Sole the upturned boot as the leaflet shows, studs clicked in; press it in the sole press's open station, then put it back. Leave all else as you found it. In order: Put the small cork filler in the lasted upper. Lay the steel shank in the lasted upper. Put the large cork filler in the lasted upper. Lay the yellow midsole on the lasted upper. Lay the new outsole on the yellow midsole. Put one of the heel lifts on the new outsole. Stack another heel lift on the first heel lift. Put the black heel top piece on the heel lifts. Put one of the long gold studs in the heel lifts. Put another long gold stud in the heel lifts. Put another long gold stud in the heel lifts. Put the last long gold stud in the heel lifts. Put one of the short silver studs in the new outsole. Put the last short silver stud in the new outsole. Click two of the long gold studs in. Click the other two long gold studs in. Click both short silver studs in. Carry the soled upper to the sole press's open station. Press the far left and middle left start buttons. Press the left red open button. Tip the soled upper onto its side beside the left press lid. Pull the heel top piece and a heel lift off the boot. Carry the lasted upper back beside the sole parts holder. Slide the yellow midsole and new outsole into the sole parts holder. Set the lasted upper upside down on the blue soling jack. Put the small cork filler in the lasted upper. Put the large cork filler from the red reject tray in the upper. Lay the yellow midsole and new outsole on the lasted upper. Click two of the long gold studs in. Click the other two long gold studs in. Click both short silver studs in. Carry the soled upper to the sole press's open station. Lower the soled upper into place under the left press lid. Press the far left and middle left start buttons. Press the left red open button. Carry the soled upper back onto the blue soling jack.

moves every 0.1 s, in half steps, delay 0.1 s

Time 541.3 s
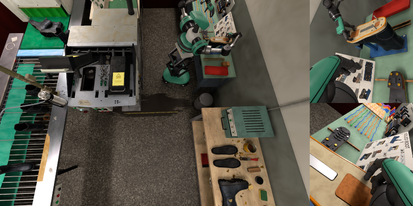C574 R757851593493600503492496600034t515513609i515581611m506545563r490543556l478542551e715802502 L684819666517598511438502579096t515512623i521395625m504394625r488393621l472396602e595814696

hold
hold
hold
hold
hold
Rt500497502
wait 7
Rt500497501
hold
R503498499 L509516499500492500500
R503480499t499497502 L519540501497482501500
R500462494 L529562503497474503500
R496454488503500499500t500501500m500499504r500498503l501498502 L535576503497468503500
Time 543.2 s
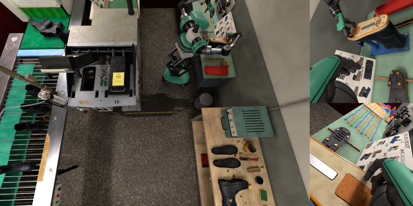C574 R757850593493600503491497600036t515512610i515580611m506545563r490543556l478542551e715802502 L686822666516598512434502575096t515512623i521395625m504394625r488393621l472396602e594815696

R490460466505500498500m500499506r500497504l500499502e483486461 L538584502497462503500
R483472440509498495500m500500506r500498507l500499504e472492431 L538588502496462500500
R477478411513498494500m500500506l500499503 L539588500496462500500
R472482396516498493500m500500505r500499503l501497504 L539586500497462503500
R466484390516498491500m500499504r500500502l501498503 L539588500497462503500
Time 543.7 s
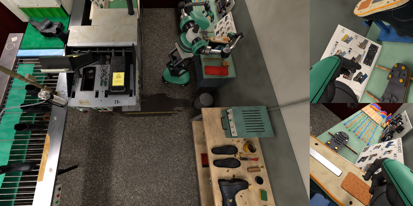C574 R755841582496600509490491599034t515513610i515580611m506544570r490540562l478540555e709800489 L696843667510599512414503550096t515512623i521395625m504394625r488393621l472396602e594818696

R459488391519496490500r500500502l501500504 L540588503497460501500
R446494403522494487500m500500501r500500502 L540588503497460501500
R429502420527494485500r500500502 L538588502497462501500
R417510439531494482500 L538592502496464500500
R411514454533494483500 L535592503496464500500e541526499
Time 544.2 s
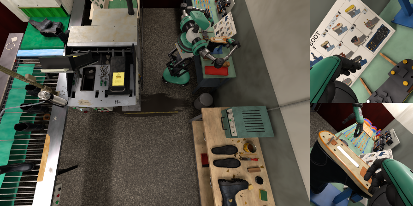C574 R743839557506596528485473595034t515513610i515580611m506544574r490540566l479539560e689812461 L706866667503599511402501519096t515512623i521395625m504394625r488393621l472396602e602823697

R410516462535494484500 L527586502497472501500e538522498
R410516466535494484500e379558463 L518572503499480502500
R421516471529494486500 L510564502500488500500
R438512477522494487500 L506556500500492500500
R462508487514496493500 L504556500
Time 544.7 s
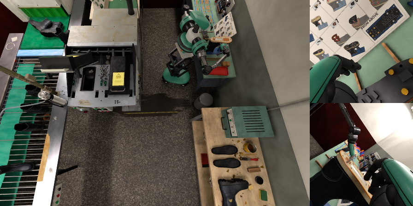C574 R722842548518582554475450583034t515513610i515580611m506544574r490540566l479539560e659826448 L712886668500600508400500497096t515512623i521395625m504394625r488393621l472396602e610829696

L504552501
L502536501
hold
hold
R499500497
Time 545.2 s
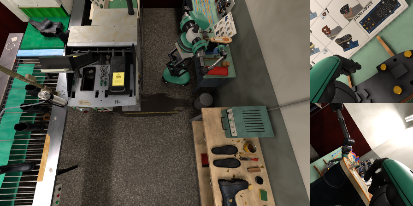C574 R717843546520578559472446580034t515513610i515580611m506544574r490540566l479539560e652830448 L712896668499600508400500495096t515512623i521395625m504394625r488393621l472396602e612832696

hold
hold
hold
L501500503
hold
hold
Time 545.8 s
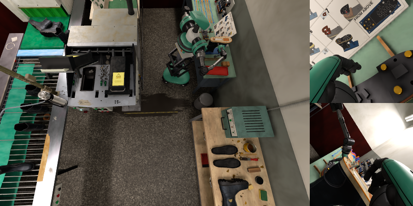C574 R717843546520578559472446580034t515513610i515580611m506544574r490540566l479539560e652830448 L712896668499600508400500495096t515512623i521395625m504394625r488393621l472396602e612832696

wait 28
L498512499t500498501i500501500m500502500r500503500l500500501
L498526499
L498534499m500502500r500502500l500502501
L499534497
L498532499
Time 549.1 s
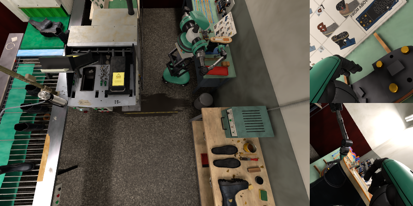C574 R717843546520578559472446580034t515513610i515580611m506544574r490540566l479539560e652830448 L712901668499600508400500495096t515510624i521400626m504396625r488396621l472397603e612833695

L498534499l500502501
L500532500501500498500
L499530497
L498520499
hold
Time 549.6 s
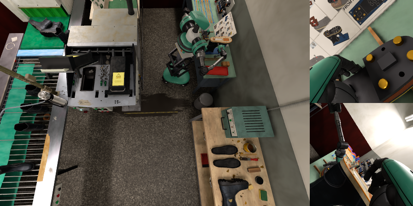C574 R717843546520578559472446580034t515513610i515580611m506544574r490540566l479539560e652830448 L712909668500600508400500495096t516510624i521400626m504396625r488396621l472400604e613837695

Li501495499
Lt499496501m500503500r500503500l500501501
Lt499494501i500499499m500501500r500505500
Lt500488502i500505501m500503500r500504500
Lt500499500i500504501l500498499
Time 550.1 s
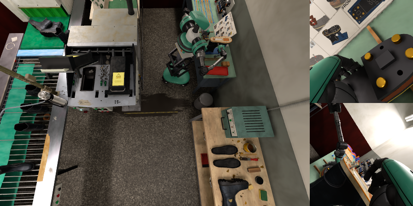C574 R717843546520578559472446580034t515513610i515580611m506544574r490540566l479539560e652830448 L712910668500600508400500495093t515505625i521397625m504398625r488399621l472400605e613837695

Lt500495501i500505501r500502500l500501501
Lt500488502i500507502m500504501r500503501l500503502
Lt501477502i499512502m500506501r500504501l500505502
Lt501468500i499517502m500509501r500506501
Lm500507500
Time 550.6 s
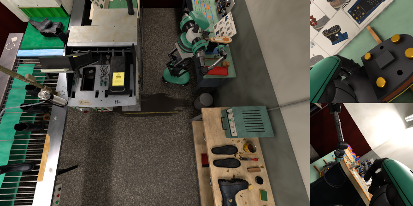C574 R717843546520578559472446580034t515513610i515580611m506544574r490540566l479539560e652830448 L712910668500600508400500495084t515501626i521403626m504402626r488400622l472404606e613837695

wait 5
L500490500
L500482500
L502476501
L502474501
L501470498
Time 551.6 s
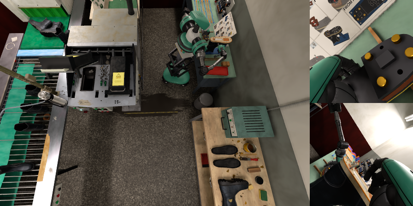C574 R717843546520578559472446580034t515513610i515580611m506544574r490540566l479539560e652830448 L712908668500600508400500495082t516500626i521403626m504402626r488400622l472404606e613836695

L501472498t499470499i500516501e499486504
L501480498e501488503
L500492500
hold
hold
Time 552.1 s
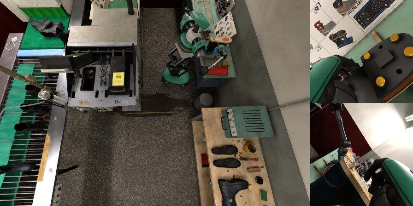C574 R717843546520578559472446580034t515513610i515580611m506544574r490540566l479539560e652830448 L712904668500600508400500495082t516499626i521404626m504402626r488400621l472404606e612834695

hold
L496466499500504500500t498471499m500507500
L494436500500510500500
L496410500501514498500
L493408497500516500500
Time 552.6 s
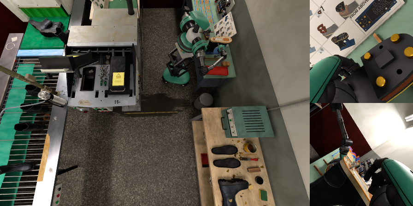C574 R718843546520578559472446580034t515513610i515580611m506544574r490540566l479539560e652830448 L712898668500600508400500498082t515499626i521404626m504402626r488400621l472404606e611832696

L495402496500518500500
L495402496500520500500
L500402489500522500500
L501404486500524500500
L504404478499526502500
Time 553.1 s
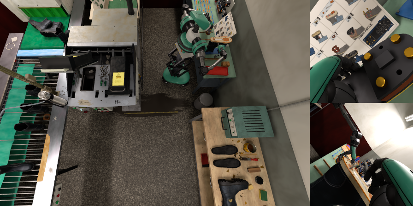C574 R717843546520578559472446580034t515513610i515580611m506544574r490540566l479539560e652830448 L710875667502600509401501515082t515500626i521404626m504402626r488400621l472404606e607825697

L508406475499528502500
L510408470498530499500e528478500
L511410466498532499500
L511412466500532500500
L512416464500532500500
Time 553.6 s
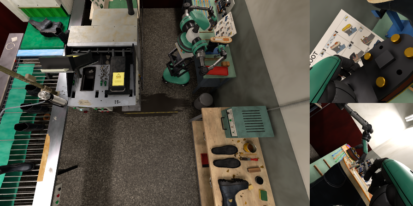C574 R717843546520578559472446580034t515513610i515580611m506544574r490540566l479539560e652830448 L712852660504600508408501539082t515499626i521404626m504402626r488400621l472404606e613821697

L514424460500530500500
L513434456498530499500
L515446452498532499500
L516456448500532500500
L516466444500532500500
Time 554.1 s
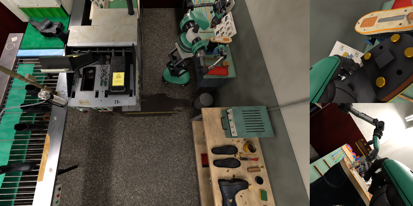C574 R717843546520578559472446580034t515513610i515580611m506544574r490540566l479539560e652830448 L716834650506600506423501564082t515499626i521404626m504402626r488400621l472404606e626818695

L515476439500532500500
L517486436500532500500
L518492432500532500500e550494477
L518498432499530497500
L517498431499530497500
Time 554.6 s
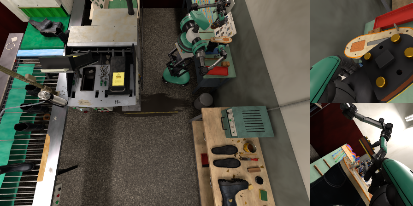C574 R717843546520578559472446580034t515513610i515580611m506544574r490540566l479539560e652830448 L721830634507600505444500583082t515499626i521404626m504402626r488400621l472404606e640817689

L517498431498532499500
L517498431500532500500
L517498431500532500500
L517498431500532500500
L518498432498532499500
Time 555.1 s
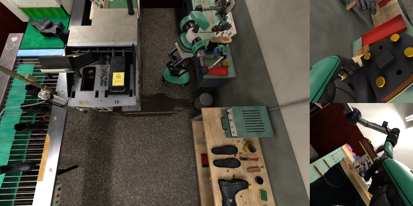C574 R717843546520578559472447580034t515513610i515580611m506544574r490540566l479539560e652830448 L726830617509600502470500595082t515499626i521404626m504402626r488400621l472404606e654817680

L517498431499532497500e548492450
L516498433499530497500e544490449
L514500437500526500500e540492449
L510508448500520500500e532498457
L505514459501512498500
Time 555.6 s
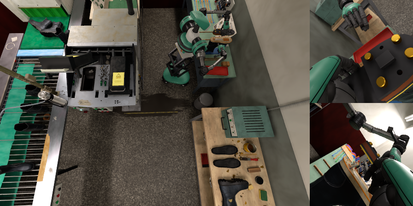C574 R717843546520578559472446580034t515513610i515580611m506544574r490540566l479539560e652830448 L731831600509600499497501600082t515499626i521404626m504402626r488400621l472404606e667816667

L502516468
L499518476t498471499i501515502
L498510484
hold
L500496500
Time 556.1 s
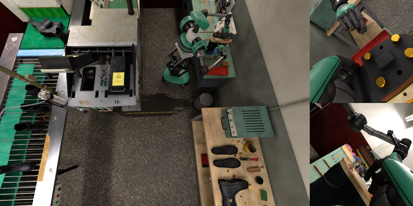C574 R717843546520578559472446580034t515513610i515580611m506544574r490540566l479539560e652830448 L732836592510600499502500600082t514499625i521403626m504402626r488400621l472404606e670817663

hold
hold
hold
hold
Lt500471500i499516502
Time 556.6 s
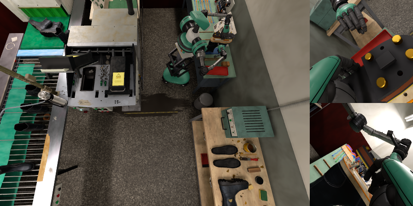C574 R717843546520578559472446580034t515513610i515580611m506544574r490540566l479539560e652830448 L732836592510600499502501600082t514499625i522404626m504402626r488400621l472404606e670818663

L497500501499502502500
L499506502
L499514504
L500516504502500501500
L500512504
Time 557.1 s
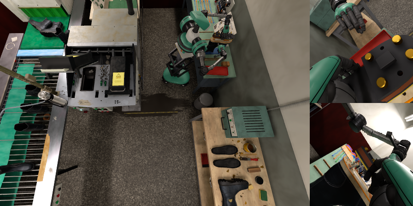C574 R717843546520578559472446580034t515513610i515580611m506544574r490540566l479539560e652830448 L732838592509600499503501600082t514500626i521404626m504402626r488400621l472404606e670819663

L499504502
hold
Lt501471499
hold
hold
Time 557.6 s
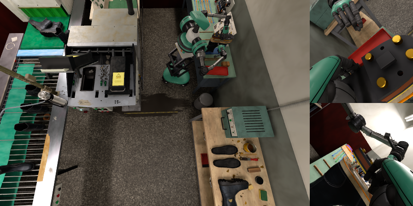C574 R717843546520578559472446580034t515513610i515580611m506544574r490540566l479539560e652830448 L732840593508600500503500600082t514500625i521404626m504402626r488400621l472404606e670820663

hold
L498494499
hold
hold
L498496499
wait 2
L498500499499500502500
L498504499
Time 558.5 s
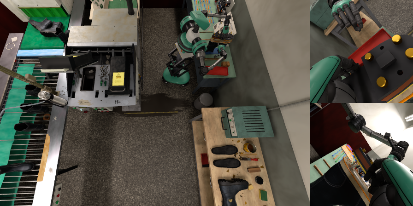C574 R717843546520578559472446580034t515513610i515580611m506544574r490540566l479539560e652830448 L732840593508600500503500600082t515499625i521403626m504402626r488400621l472404606e670820663

L500506500
L500506500
L500504500
L498504499
L497506501
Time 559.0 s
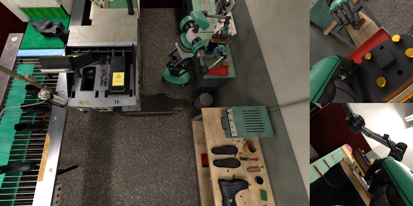C574 R717843546520578559472446580034t515513610i515580611m506544574r490540566l479539560e652830448 L732842592508600499503500600082t515499625i521403626m504402626r488400621l472404606e670821663

L497506501
L498506499
L498506499500502500500
hold
Lt501471500
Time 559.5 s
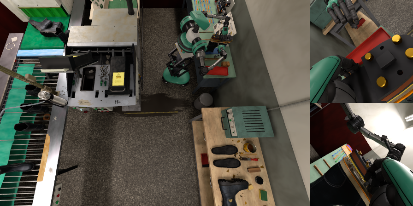C574 R717843546520578559472446580034t515513610i515580611m506544574r490540566l479539560e652830448 L732845593508600499504500600082t515499625i521403626m504402626r488400621l472404606e669822663

hold
hold
L498500499
L498506499
L498508499
L500508500
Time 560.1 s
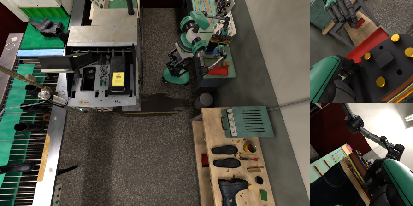C574 R717843546520578559472446580034t515513610i515580611m506544574r490540566l479539560e652830448 L732846592507600499504500600082t515500626i521403626m504402626r488400621l472404606e669823663

L500508500
L497508501
L497508501e496498505
L498506499
L498502499
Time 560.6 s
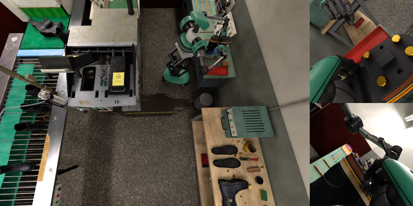C574 R717843546520578559472446580034t515513610i515580611m506544574r490540566l479539560e652830448 L732849593507600499504500600082t515500626i521403626m504402626r488400621l472404606e669824664

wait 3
L500500500t500485501i500508501m500504500r500503501
Lt499500500i500501500m500500501r500500501
Lt500501500i500499500m500499500r500499500l500499500
Lt500501500i500498500m500498500r500498500
Lt500501500i500498500m500498499r500498499
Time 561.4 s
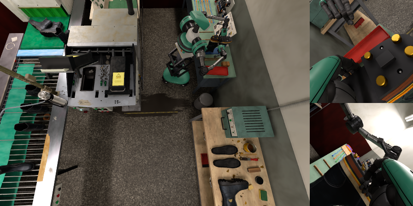C574 R717843546520578559472446580034t515513610i515580611m506544574r490540566l479539560e652829448 L732850592508600499504500600086t515502625i521402626m504401626r488399622l472404606e669824664

Lt500501500i500498500m500497500r500497500l500497499
Lt500507499i500496499m500495500r500495500l500495497
Lt500508498i500496499m500495500l500494496
Li500497499l500493496
Lt500504499i500498499
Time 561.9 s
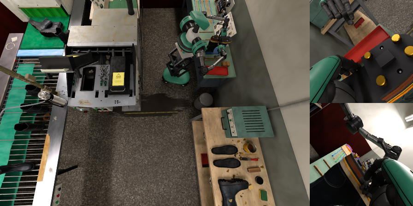C574 R717843546520578559472446580034t515513610i515580611m506544574r490540566l479539560e652829448 L732850592508600499504500600096t515509624i521396625m504395626r487393622l472400605e669824664

Ll499496498
hold
Li500497499
Li500496499
Li500495499
Li500498499
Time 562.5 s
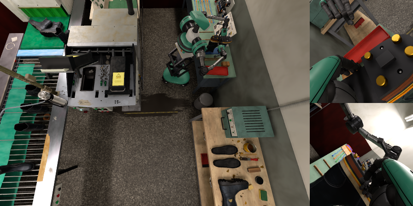C574 R717843546520578559472446580034t515513610i515580611m506544574r490540566l479539560e652829448 L732850592508600499504500600096t515512623i521396625m504394626r487393622l471395602e669824664

hold
hold
L498488499
L500470500
L500454500
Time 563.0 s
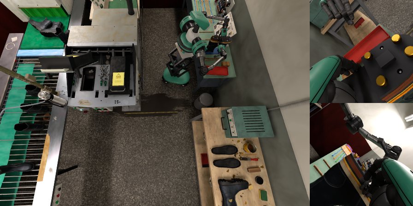C574 R717843546520578559472446580034t515513610i515580611m506544574r490540566l479539560e652829448 L732849592507600499504500600096t515512623i521397625m504394626r487393622l471395602e669824664

L500446500
L498446499
L500452500
L499466502
L500484500
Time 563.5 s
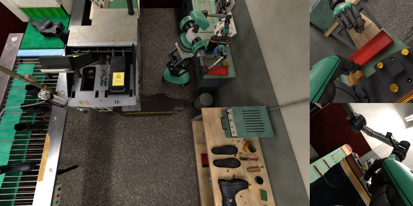C574 R717843546520578559472446580034t515513610i515580611m506544574r490540566l479539560e652829448 L732837592508600499504500600096t515512623i521398625m504394626r487393622l471395602e670818662

hold
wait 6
Lm500501500
L499500502i499497499m500517499r500508501l501502501
Li497497499m501545486r500538496l502520507
L500500500i495497499m502557461r502563471l506552498
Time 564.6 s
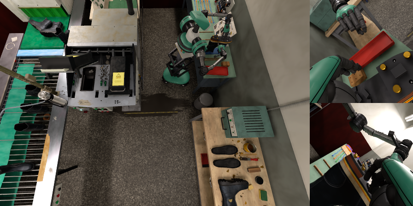C574 R717843546520578559472446580034t515513610i515580611m506544574r490540566l479539560e652829448 L732835593508600499504500600096t515512623i521397625m504399626r487395622l472396602e670817662

Lm502541454r503554450l507562471
Li497499499m502517464r502527451l505541452
Lm501503484r501505473l502514463
Ll500500483
Lr500499497
